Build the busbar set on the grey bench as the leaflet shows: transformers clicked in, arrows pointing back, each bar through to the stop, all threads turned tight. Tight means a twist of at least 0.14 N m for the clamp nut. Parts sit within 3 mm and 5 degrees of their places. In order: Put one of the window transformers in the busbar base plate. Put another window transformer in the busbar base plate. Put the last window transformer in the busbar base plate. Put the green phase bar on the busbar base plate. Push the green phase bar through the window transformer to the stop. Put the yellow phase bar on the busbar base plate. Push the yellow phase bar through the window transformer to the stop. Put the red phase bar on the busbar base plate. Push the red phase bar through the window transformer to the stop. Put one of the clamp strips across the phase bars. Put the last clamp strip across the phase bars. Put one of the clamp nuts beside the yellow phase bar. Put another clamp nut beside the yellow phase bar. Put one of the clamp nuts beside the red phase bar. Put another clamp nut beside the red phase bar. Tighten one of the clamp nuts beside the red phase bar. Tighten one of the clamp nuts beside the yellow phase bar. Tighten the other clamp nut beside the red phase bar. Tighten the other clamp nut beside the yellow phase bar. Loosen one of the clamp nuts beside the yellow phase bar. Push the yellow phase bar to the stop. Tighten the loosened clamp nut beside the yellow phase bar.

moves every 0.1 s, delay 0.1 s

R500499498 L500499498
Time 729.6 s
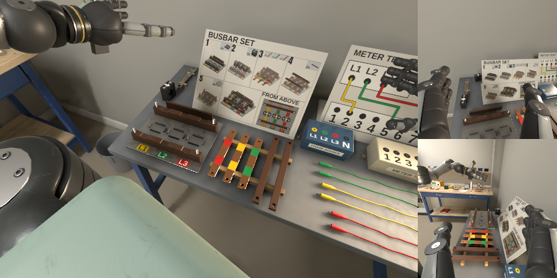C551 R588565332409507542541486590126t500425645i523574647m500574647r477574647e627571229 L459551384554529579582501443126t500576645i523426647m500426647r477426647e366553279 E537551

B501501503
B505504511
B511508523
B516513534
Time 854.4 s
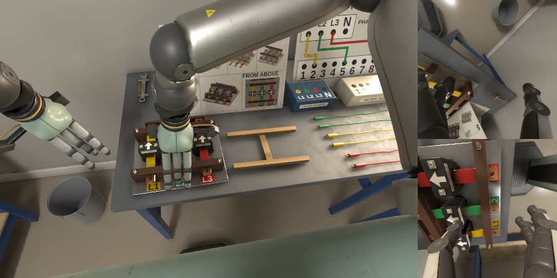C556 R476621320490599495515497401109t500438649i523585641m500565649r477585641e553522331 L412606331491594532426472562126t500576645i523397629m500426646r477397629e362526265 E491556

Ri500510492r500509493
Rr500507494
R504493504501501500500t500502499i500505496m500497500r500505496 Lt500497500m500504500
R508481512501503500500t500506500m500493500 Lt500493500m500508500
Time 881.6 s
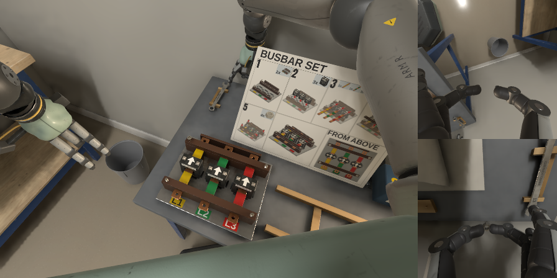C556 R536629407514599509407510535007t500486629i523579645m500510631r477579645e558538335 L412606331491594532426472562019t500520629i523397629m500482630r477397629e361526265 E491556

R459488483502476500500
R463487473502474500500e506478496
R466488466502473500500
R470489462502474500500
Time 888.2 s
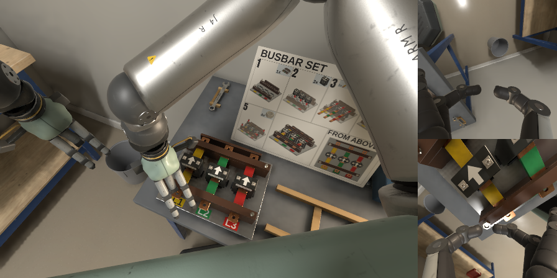C556 R469630310500600500554500416015t500483629i523602629m500516631r477602629e530517326 L412606331491594532426472562019t500520629i523397629m500482630r477397629e362526266 E491556

R501501499
hold
hold
R501499499500501500500t500501500m500499500
R502499499500502500500t500505500m500496500
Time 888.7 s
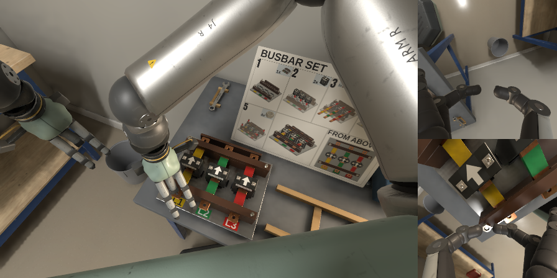C556 R469632310500600500554500416015t500483629i523602629m500516631r477602629e530518326 L412606331491594532426472562019t500520629i523397629m500482630r477397629e362526266 E491556

R502499499500503500500m500495500
R501499499500505500500t500505500m500495500
R501500499500508500500t500499500m500495500
R501500499500511500500t500501498m500497498
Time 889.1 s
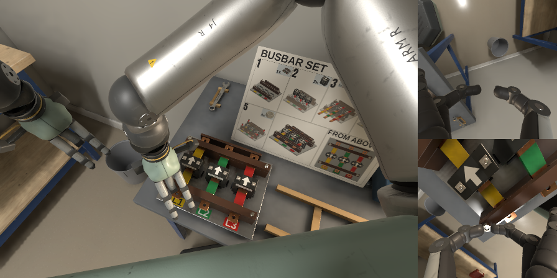C556 R469631310500600500550500413009t500486630i523602629m500512631r477602629e530519326 L412606331491594532426472562019t500520629i523397629m500482630r477397629e362526265 E491556

R501500499500520500500t500503497i500497503m500495496r500497503
R501500499500530500500i500495505m500496497r500495505
R501500499500543500500i500494505m500495498r500494505e504510505
R501499499500553500500i500498502r500498502
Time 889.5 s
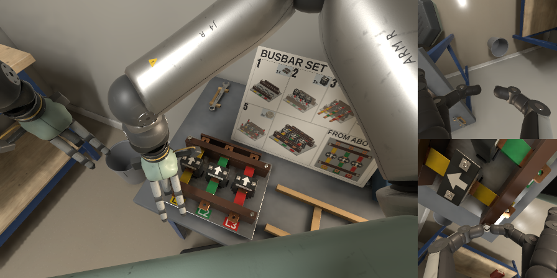C556 R469632310500600500522500403008t500486628i523600631m500511630r477600631e531521328 L412606331491594532426472562019t500520629i523397629m500482630r477397629e362526266 E491556

R501499499500557500500t500503499i500498501r500498501
R501500500500559500500i500498501r500498501e504515506
R501500500500559500500t500504499i500498502m500494497r500498502
R501500500500560500500t500504498i500495504m500493496r500495504
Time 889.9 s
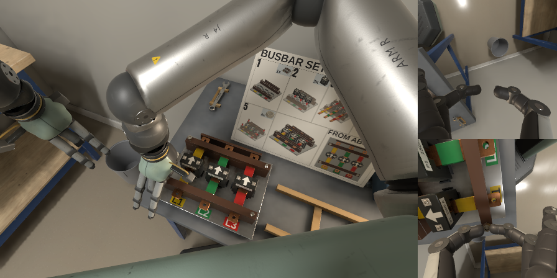C556 R469631310500600500443500418008t500486628i523596635m500511631r477596635e533527330 L412606331491594532426472562019t500520629i523397629m500482630r477397629e362526265 E491556

R501500500499559500500t500505498m500492495e503507503
R501500500499554500500i500497502m500491495r500497502e499497499
R501500500500535500500
Rt500506497i500498501m500489494r500498501
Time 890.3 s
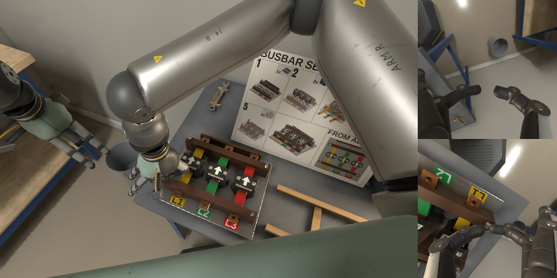C556 R469631310500600500401500489007t500486629i523592638m500511631r477592638e533530331 L412606331491594532426472562019t500520629i523397629m500482630r477397629e362526265 E491556

Ri500496502m500488493r500496502
Rt500507497i500495503r500495503
Rt500506497m500490494
Rt500502499i500501500m500496498r500501500
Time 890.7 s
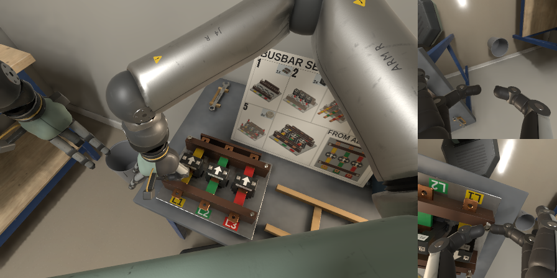C556 R469631310500600500400500501007t500486629i523588640m500511631r477588640e533530331 L412606331491594532426472562019t500520629i523397629m500482630r477397629e362526266 E491556

R502499500t500499500i500503498m500501500r500503498
hold
R501497500t500498500m500501500
R502488502t500498500m500501500
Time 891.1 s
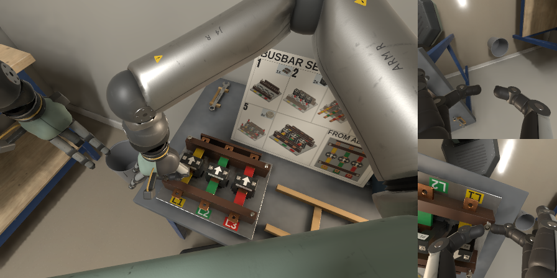C556 R469631310500600500400500500009t500486629i523589639m500513631r477589639e534530331 L412606331491594532426472562019t500520629i523397629m500482630r477397629e362526266 E491556

R503480507502500500500t500496500i500502499m500504500r500502499
R508479524505499501500t500495500i500507495m500505500r500507495
R513482542507498501500i500509493r500509493e520483499
R517484554508498501500i500509493r500509493e525484500
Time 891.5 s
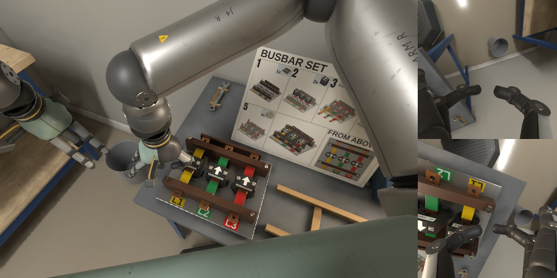C556 R471624318499600505400499500017t500482629i523594636m500516631r477594636e537525331 L412606331491594532426472562019t500520629i523397629m500482630r477397629e362526266 E491556

R520486558508498501500e526488500
R523490558507499501500i500504497r500504497e526493500
R526494556506499500500e524496500
R529497554505499499500i500501499r500501499
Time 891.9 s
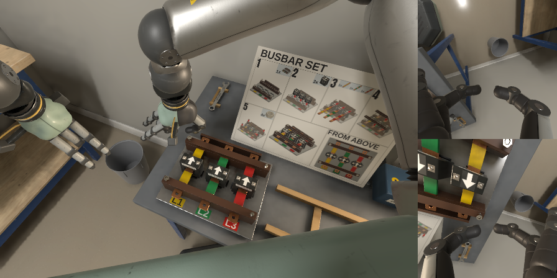C556 R480619343498599515400498497020t500480628i523602630m500518631r477602630e548519330 L412606331491594532426472562019t500520629i523397629m500482630r477397629e362526265 E491556

R530499554504499498500
R532502554503500498500
R533503553503501498500
R534503550502503498500e507505502
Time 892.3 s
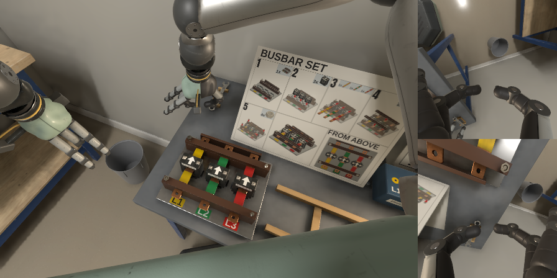C556 R493619367501598519400501496020t500480628i523602630m500518631r477602630e557520331 L412606331491594532426472562019t500520629i523397629m500482630r477397629e362526265 E491556

R534504547500504497500e501505502
R533505543499506497500
R533506541499507497500
R533507539499509498500
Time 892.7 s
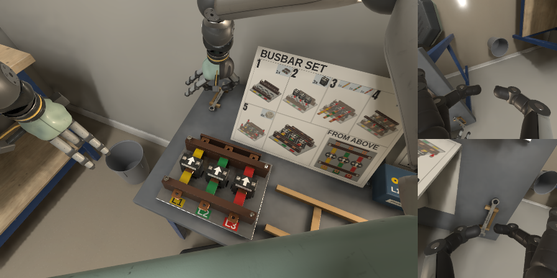C556 R508622387506598518400506504020t500480629i523602629m500518631r477602629e559523332 L412606331491594532426472562019t500520629i523397629m500482630r477397629e361526265 E491556

R534507537499511498500
R537508533499513498500
R539509528499514498500
R542508521498515499500
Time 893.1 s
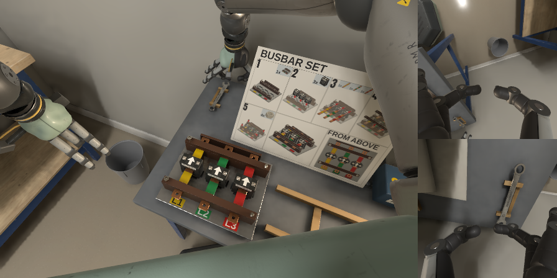C556 R523625403512598514403509521020t500480629i523602629m500518631r477602629e555530333 L412606331491594532426472562019t500520629i523397629m500482630r477397629e361526265 E491556

R544506512498514501500
R545501503499510502500e520502500
R542495495499505503500
R540491489499502503500
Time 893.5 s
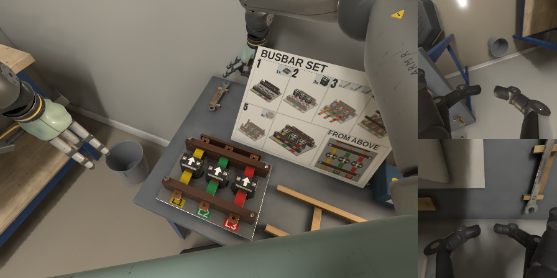C556 R543627407512599509408508538020t500480629i523602629m500518631r477602629e563533334 L412606331491594532426472562019t500520629i523397629m500482630r477397629e361526265 E491556

R538492487499500504500
R536494486500499504500
R535496485500499504500
R534498484501498503500
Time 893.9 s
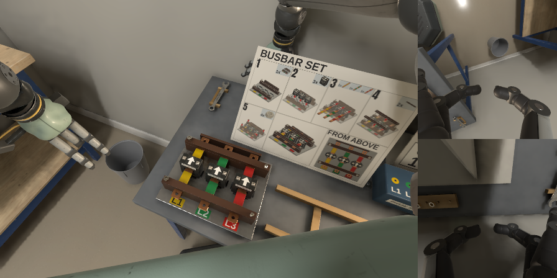C556 R557624402507599508407503537020t500480629i523602629m500518631r477602629e577530330 L412606331491594532426472562019t500520629i523397629m500482630r477397629e361526265 E491556

R534500483501498503500e539504485
R534503482501497503500
R534507480501495502500
R532511479500490500500e531511484
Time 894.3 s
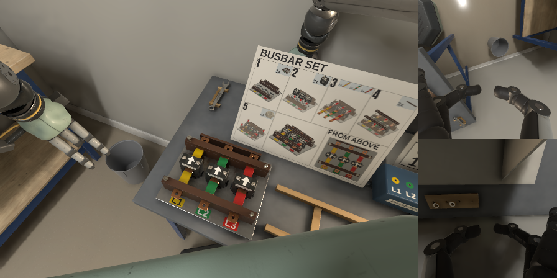C556 R572625395502599510406498533020t500480629i523602629m500518631r477602629e596530323 L412606331491594532427472562019t500520629i523397629m500482630r477397629e361526265 E491556

R531515479499484499500
R529519480497473498500
R526519483495465497500e510513495
R518516487495467498500e503511500
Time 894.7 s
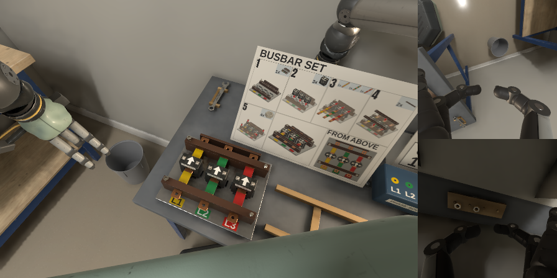C556 R585633387501600507400500502020t500480629i523602629m500518631r477602629e608534316 L412606331491594532427472562019t500520629i523397629m500482630r477397629e361526265 E491556

R510512491496474499500
R504506495498483499500
R502502497499491499500
R501500498499496500500
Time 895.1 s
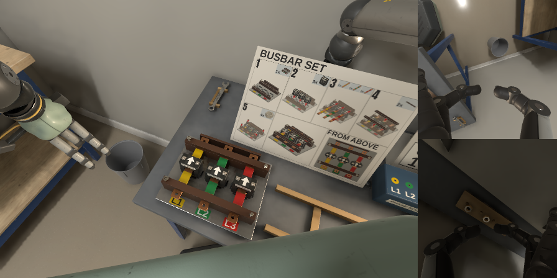C556 R589638383501600502405501468020t500480629i523602629m500518631r477602629e609537315 L412606331491594532427472562019t500520629i523397629m500482630r477397629e361526265 E491556

hold
hold
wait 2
R499499498
R498499498
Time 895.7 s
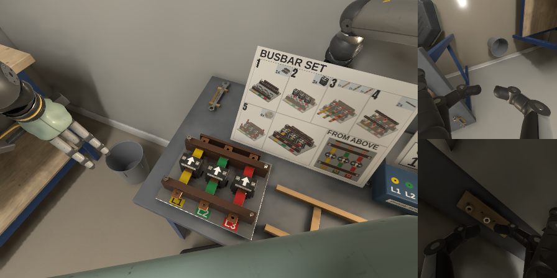C556 R589638383500600501406501466020t500480629i523602629m500518631r477602629e608537316 L412606331491594532427472562019t500520629i523397629m500482630r477397629e361526265 E491556

hold
hold
hold
R501506500500498500500
R502513501499496500500
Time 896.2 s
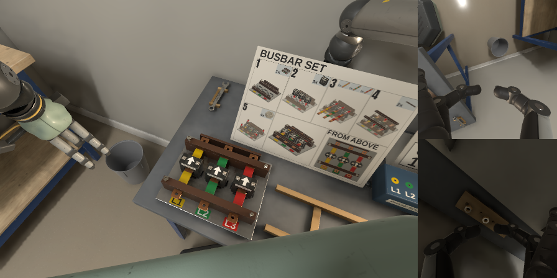C556 R588638383500600501406501466020t500480629i523602629m500518631r477602629e608538316 L412606331491594532427472562019t500520629i523397629m500482630r477397629e361526265 E491556

R501514500e495513506
R500511500e497512504
R501509499e498512503
R500507499
